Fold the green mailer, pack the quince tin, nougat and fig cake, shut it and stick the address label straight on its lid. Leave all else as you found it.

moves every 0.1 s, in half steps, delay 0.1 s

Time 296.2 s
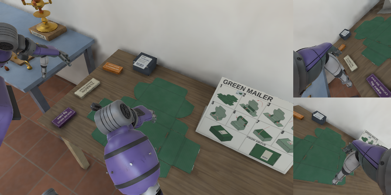C551 R501643332500600500567500574096t515488623i521606624m504606625r487607622e511624249 L411638399500600500433500426096t515512623i521394624m504394625r487393622e333632375

hold
R500494500 L500494500
R498480499e498490503 L498480499e512500504
R498464499e495478504 L498464499e521494505
R500452500501500498500e495466504 L500454500e522482503
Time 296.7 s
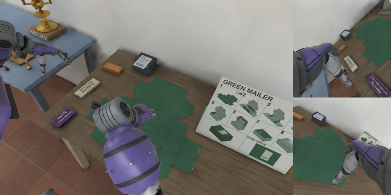C551 R501638332500600500567500574096t515488623i521606624m504606625r487607622e511622250 L411633399500600500433500426096t515512623i521394624m504394625r487393622e336632376

R500446500e492460504 L500446500e524474505
R500452500e493460503 L500450500500500500500e520474502
R500456500e494462501 L500456500e516472502
R500464500e494468501 L502464501e514476500
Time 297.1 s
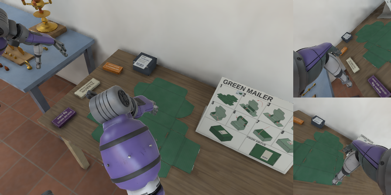C551 R501627332501600500567499574096t515488623i521606624m504606625r487607622e510613251 L411622399501600500433500426096t515512623i521394624m504394625r487393622e340626376

R500462500e496466499 L502464501e516474499
R502468501e497466498 L500468500e511476498
R502482501499500502500e497478498 L502482501e508488499
Le506500499
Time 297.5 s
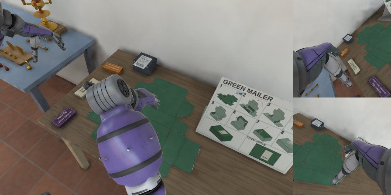C551 R501621332500600500567500574096t515488623i521606624m504606625r487607622e509606250 L411616399501600500433500426096t515512623i521394624m504394625r487393622e343621376

hold
R500500500
hold
hold
B501499501
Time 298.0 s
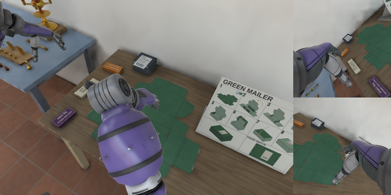C551 R501621332500600500567500574096t515488623i521606624m504606625r487607622e509606250 L411616399500600500433500426096t515512623i521394624m504394625r487393622e343622376

B504495504
B509489508
B515483512
B520478516
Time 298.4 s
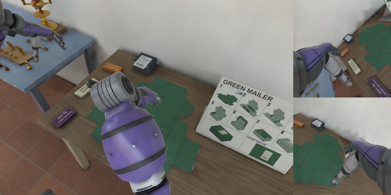C551 R504621334500600500565500576096t515488623i521606624m504606625r487607622e514606253 L413616399501600500435500424096t515512623i521394624m504394625r487393622e346622375

B524474519
R502500501 B527471522
B530467524
B531466526
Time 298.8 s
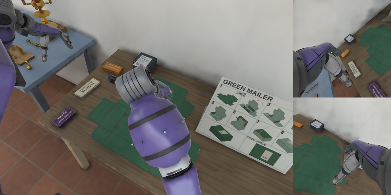C551 R516621343500600500560500580096t515488623i521606624m504606625r487607622e531606262 L421616401501600500440500420096t515512623i521394624m504394625r487393622e355622372

B531466525
B532466526
L500500500 B530468524
B527470522
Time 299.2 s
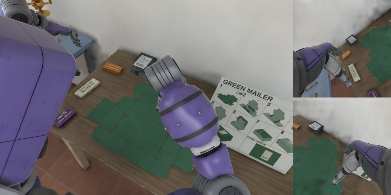C551 R530621353500600500554500584096t515488623i521606624m504606625r487607622e551606274 L430616404500600500446500416096t515512623i521394624m504394625r487393622e366622371

B523474519
B520478517
B516483514
B511488509
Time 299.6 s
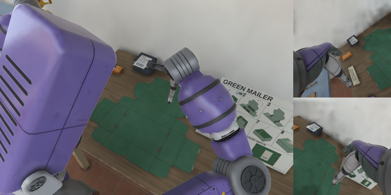C551 R538621361500600500549500587096t515488623i521606624m504606625r487607622e563606283 L436616407500600500451500413096t515512623i521394624m504394625r487393622e374622370

B505494504
hold
hold
hold
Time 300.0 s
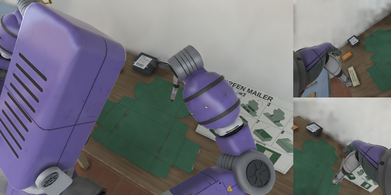C551 R538621362500600500549500587096t515488623i521606624m504606625r487607622e564606284 L436616407500600500451500413096t515512623i521394624m504394625r487393622e375622369

hold
hold
hold
hold
R499502501
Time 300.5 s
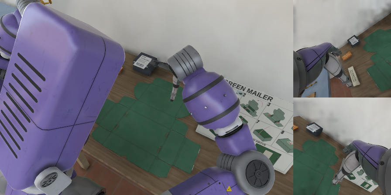C551 R538621362500600500549500587096t515488623i521606624m504606625r487607622e564606284 L436616407500600500451500413096t515512623i521394624m504394625r487393622e375622369

R493506501500500506500
R481512503499498514500
R470520508500498524500
R457528512501498534500
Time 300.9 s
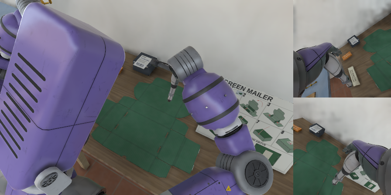C551 R534623363490599500548505588096t515488623i521606624m504606625r487607622e564609285 L436616407500600500451500413096t515512623i521394624m504394625r487393622e375622369

R444532510500498543500e501530501
R432532507497500554500e503534497
R423526507495504563500e500538500
R415520506493508576500e500548497
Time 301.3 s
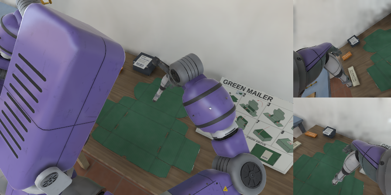C551 R518630365453588499542524587096t515488623i521606624m504606625r487607622e564616285 L436616407500600500451500413096t515512623i521394624m504394625r487393622e375622369

R412510503488510586500e499558496
R413496502482514597500e498564491
R426478504474520603500e494566490
R443462508465524611500e491572487
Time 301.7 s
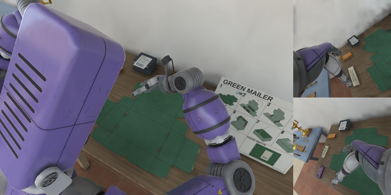C551 R498627366406535499521559578096t515488623i521606624m504606625r487607622e564629284 L436616407500600500451500413096t515512623i521394624m504394625r487393622e375621369

R469450514458526618500e490574480
R502446523449530626500e486578472
R538450533442530630500e482578468
R556442539446526626500e485562474
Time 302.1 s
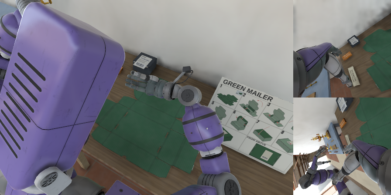C551 R498612372417450523467579552096t515488623i521606624m504606625r487607622e561645279 L436616407500600500451500413096t515512623i521394624m504394625r487393622e375621369

R552416534461522610500e489534488
R548402527470518596500e493514498
R554414524469516595500e494508503
R561438526465512596500e496508504
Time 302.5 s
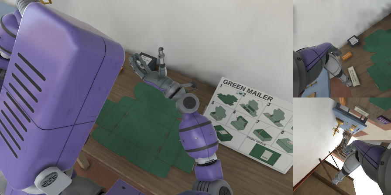C551 R512592380478417550422546542096t515488623i521606624m504606625r487607622e559649278 L436616407500600500451500413096t515512623i521394624m504394625r487393622e375622369

R562464528461508594500
R558492526456506592500
R551518524452506591500
R538542522448504586500e494506505
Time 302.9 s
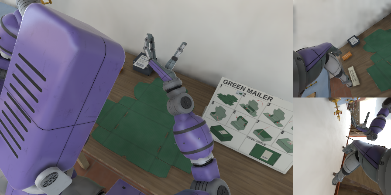C551 R527590386534442574408497540096t515488623i521606624m504606625r487607622e558651279 L436616407500600500451500413096t515512623i521394624m504394625r487393622e375622370

R525560516446500580500e494506505
R511578506443500575500
R507606502439502576500
R505630493436506576500
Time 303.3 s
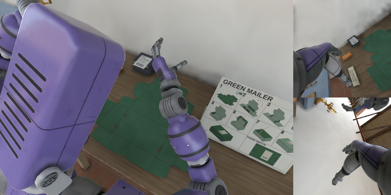C551 R532610389552505585421463550096t515488623i521606624m504606625r487607622e557652280 L436616407500600500451500413096t515512623i521394624m504394625r487393622e375622370

R495640480434508573500
R485636465434510567500
R480628454436510560500
R478620445437512553500
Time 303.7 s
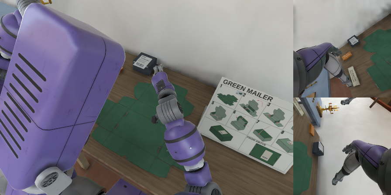C551 R528642381538567564447459574096t515488623i521606624m504606625r487607622e554657277 L436616407500600500451500413096t515512623i521394624m504394625r487393622e375622370

R474610438439514549500
R472588436445512541500e486520491
R472576436450510534500e486520491
R474562440456510529500e491516492
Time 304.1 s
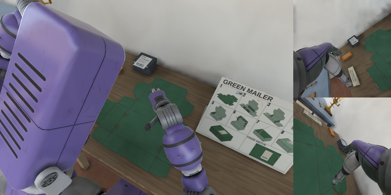C551 R521665366515595526465480592096t515488623i521606624m504606625r487607622e552662275 L436616407500600500451500413096t515512623i521394624m504394625r487393622e375621369

R479546449463508522500e495512494
R483534457469506517500e496508496
R486524467478504511500e496506496
R491516478485504508500e497504497
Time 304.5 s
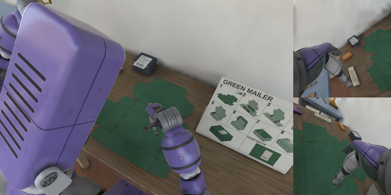C551 R517673355502600504472497596096t515488623i521606624m504606625r487607622e551664273 L436616407500600500451500413096t515512623i521394624m504394625r487393622e375621369

R498508489491502505500e497502500
hold
R500500500
hold
